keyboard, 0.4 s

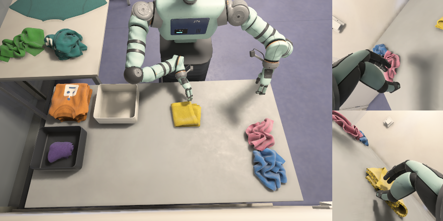R 97 999 547, 15 84 -52, 24 -54 -81, 29, tips 13 19 104, 17 60 105, 3 61 105. L 409 836 508, 0 100 9, 7 -9 99, 39, tips 13 -14 104, 18 -65 105, 3 -65 105. Base. Camera 1797, -3 91 42, 100 3 0

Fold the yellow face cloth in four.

R> d4 f14 s7 i2 q1 j1 L> x1
